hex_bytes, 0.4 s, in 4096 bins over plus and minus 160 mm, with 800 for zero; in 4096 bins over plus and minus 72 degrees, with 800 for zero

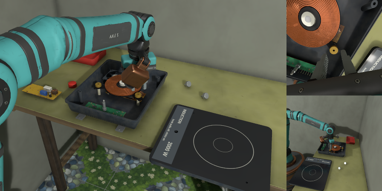R -9 553 804, 0 100 0, 97 0 25, 32. Base. Camera 639, 1 59 80, 100 -1 0

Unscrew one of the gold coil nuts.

80D7FB937800800800B61800800800
